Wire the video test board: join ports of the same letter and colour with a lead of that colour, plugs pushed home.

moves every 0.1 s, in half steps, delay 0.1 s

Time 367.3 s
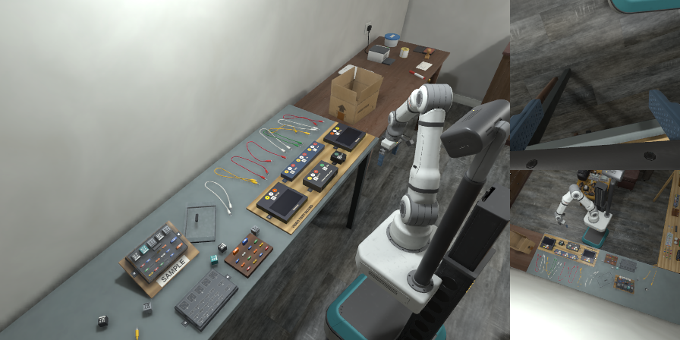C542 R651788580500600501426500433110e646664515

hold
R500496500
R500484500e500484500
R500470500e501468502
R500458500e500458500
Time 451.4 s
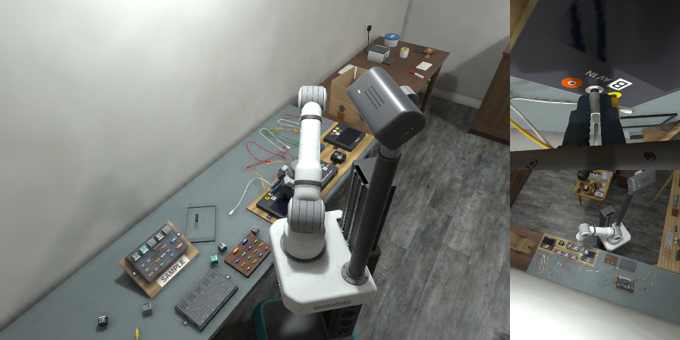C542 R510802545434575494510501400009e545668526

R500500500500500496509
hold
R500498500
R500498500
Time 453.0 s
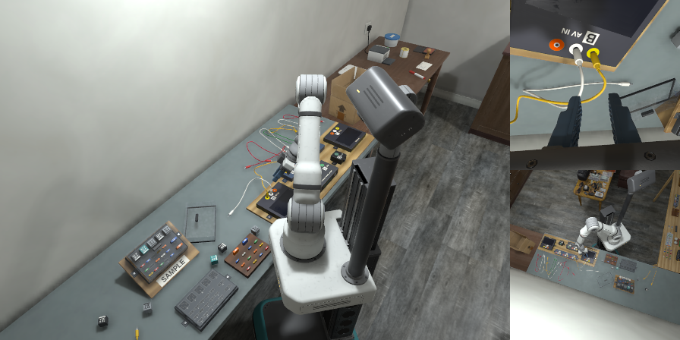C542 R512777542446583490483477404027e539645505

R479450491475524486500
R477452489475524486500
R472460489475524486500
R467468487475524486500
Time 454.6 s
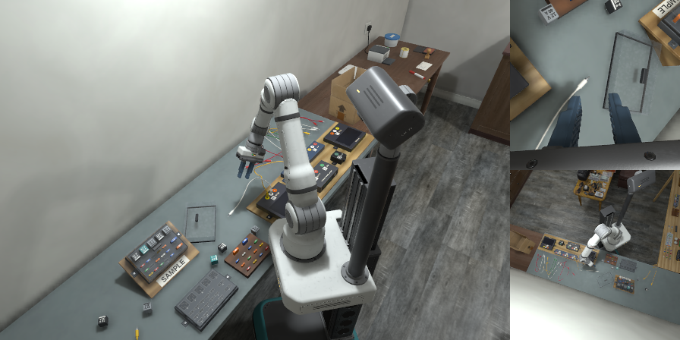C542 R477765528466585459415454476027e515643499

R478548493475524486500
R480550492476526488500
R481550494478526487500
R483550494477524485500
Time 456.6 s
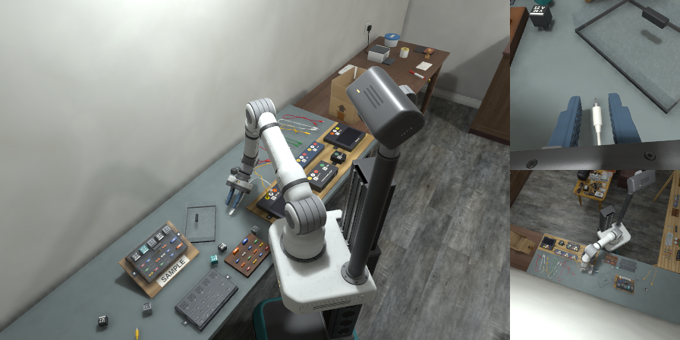C542 R462803524458564435416500554026e500681527

R501520497500498500500
R501530497
R499536496499498498500
R499534498
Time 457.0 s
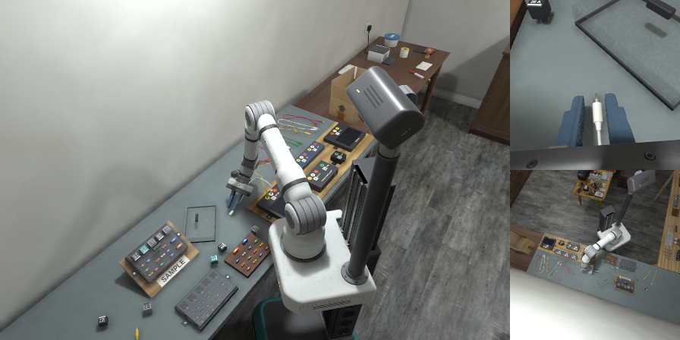C542 R462809523459564435415500553020e499686529

R500528500
R500520500
R500512500
R500506500
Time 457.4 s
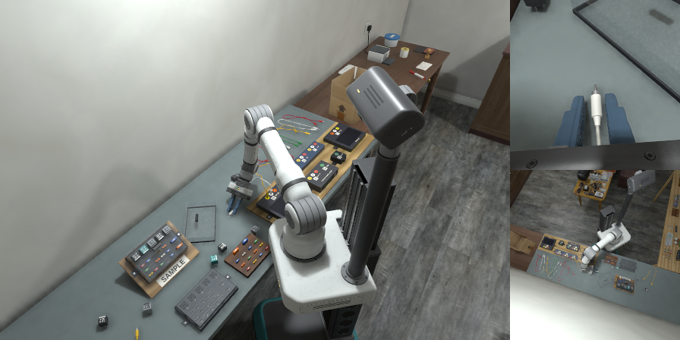C542 R462814523460564434415500553020e498690530

hold
hold
R500502500502500499480
hold
hold
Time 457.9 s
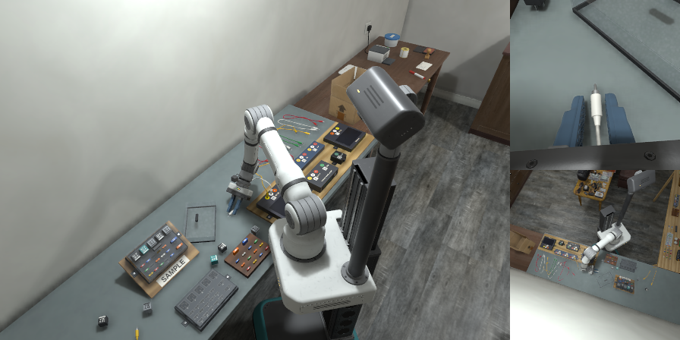C542 R462814523460564435415500553020e498690530

hold
hold
hold
hold
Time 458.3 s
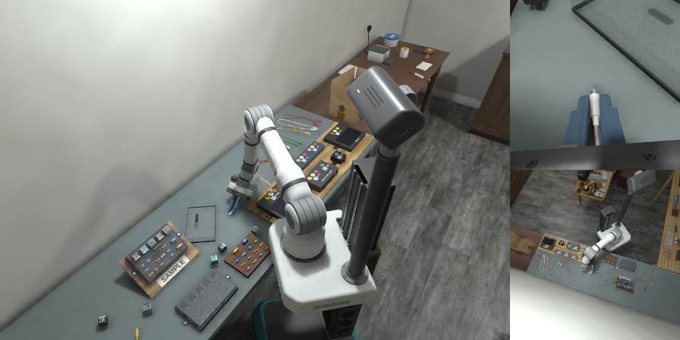C542 R462814523459564435415500553009e498690530

hold
R502494499
R503480501502498499500
R507458508507494502500
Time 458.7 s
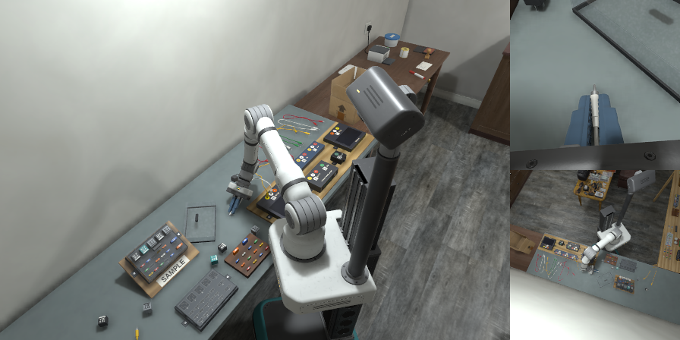C542 R462812524460565435415500552006e498688530

R515438511511490502500
R522422518518488504500
R527414522525484504500
R531412525527480505500
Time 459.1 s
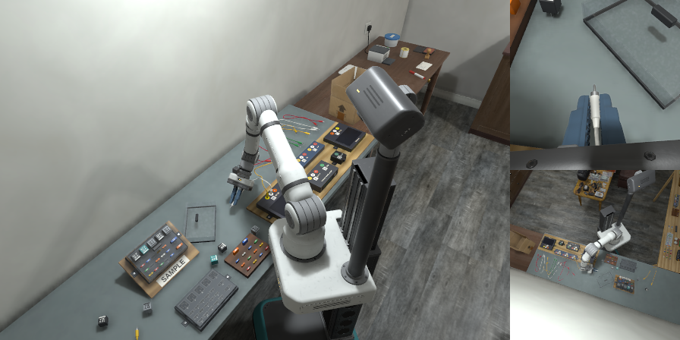C542 R466797527464572441411491544009e503672523

R531412527527480505500
R531412527527480505500
R531412527527480505500
R531412527527480505500
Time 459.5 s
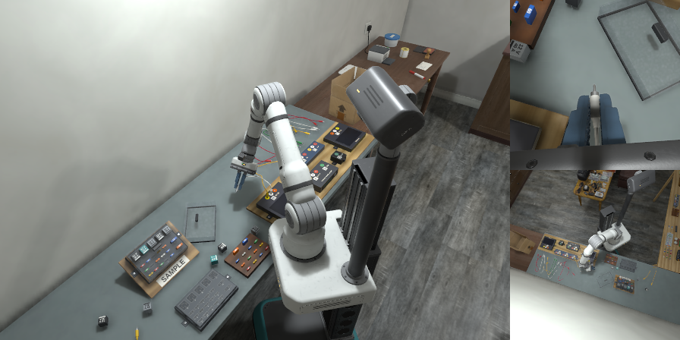C542 R473777533469582453406480527009e510654510

R532412529527480505500
R535416530530480506500
R540426534530480506500
R554448542529480504500
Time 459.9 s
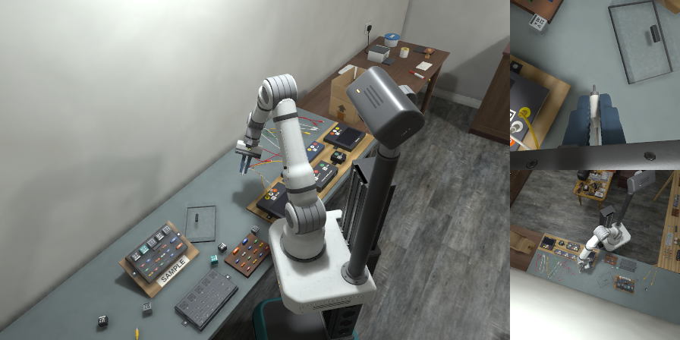C542 R481759539471590467404472507009e517641496

R566470550527480505500
R577488557527480505500
R583498561530480506500
R583502561530480506500
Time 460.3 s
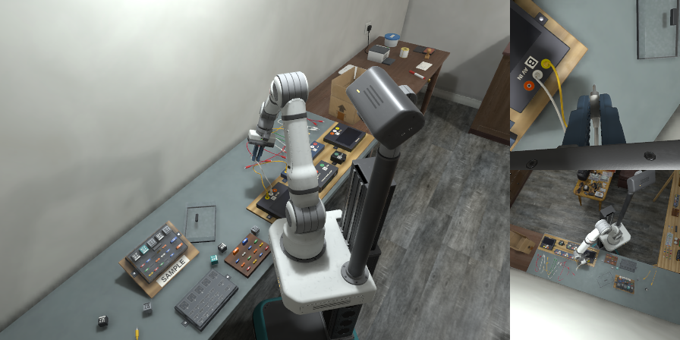C542 R497755551471594483406469486009e525638494

R583502561529480504500
R583502561531480503500
R583502561532480505500
R583502561530480506500
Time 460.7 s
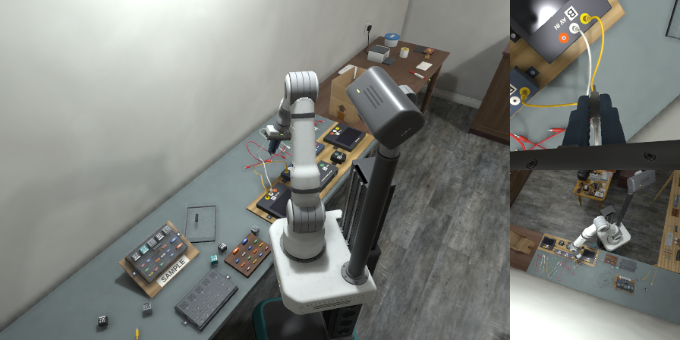C542 R515756564469595500411471465009e534638495

R583506561529480504500
R574516556529482504500
R561528548529482504500
R544552537529480504500
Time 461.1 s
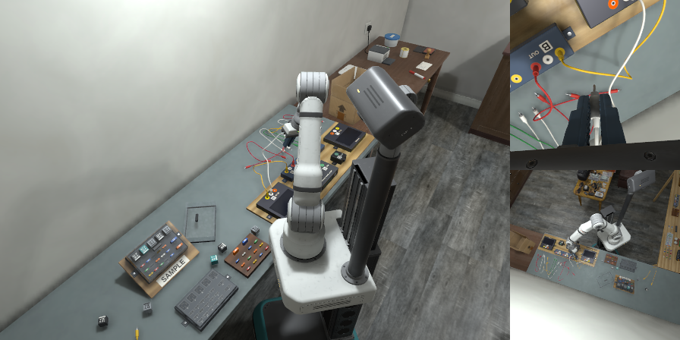C542 R531759576464592515418477447009e542642500

R530574529529480504500
R521588522529482504500
R518594519528482507500
R511592519527480505500
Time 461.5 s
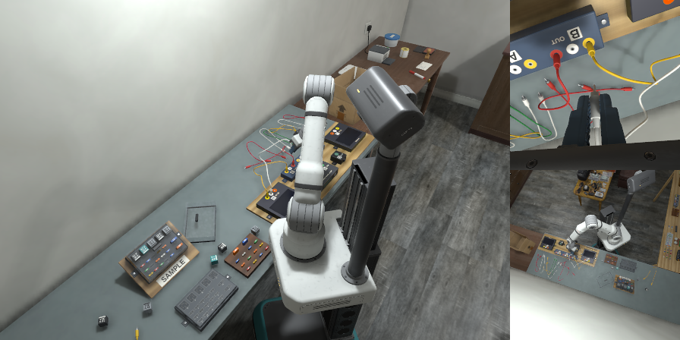C542 R537777582458586528428487432009e549652511

R506584521527482505500
R497570520525484504500
R489554517520488503500
R486536514513492501500
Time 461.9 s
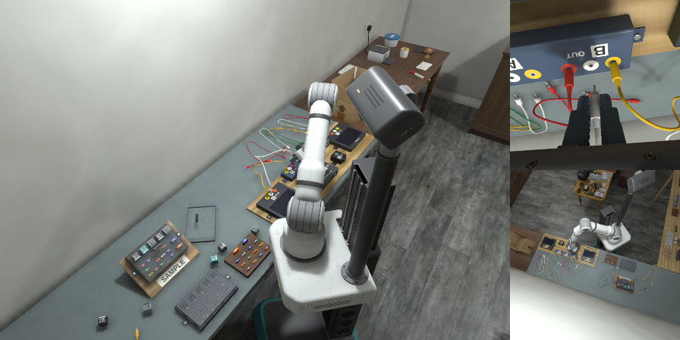C542 R537793586451579538436497423009e554665522

R488520509507494502500
R495508504
R498502501502500499500
hold
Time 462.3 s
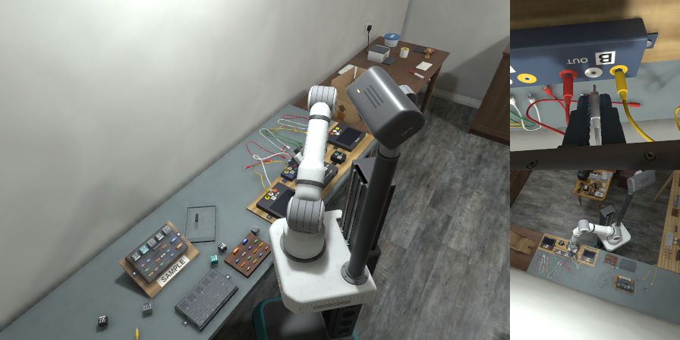C542 R535796587450577539438500421009e554668524

hold
hold
hold
R502502499
R502508499
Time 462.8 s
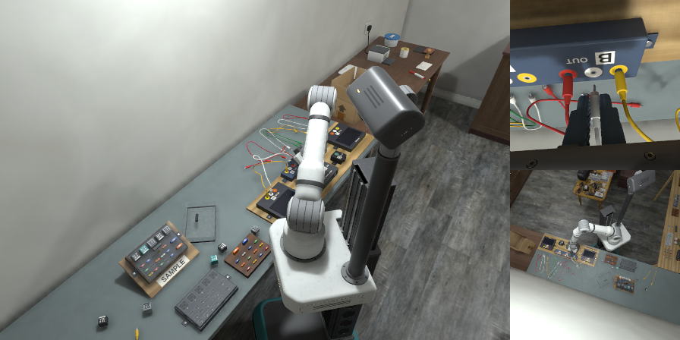C542 R535796587450577539438500421009e554668524

R504510499
R501508497
R501508497
R499510498
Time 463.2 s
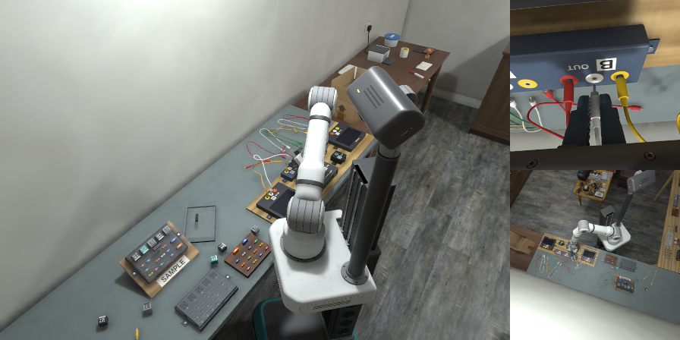C542 R536798587450577539438500421009e555669525

R500512500
R500512500
R500510500
R500512500
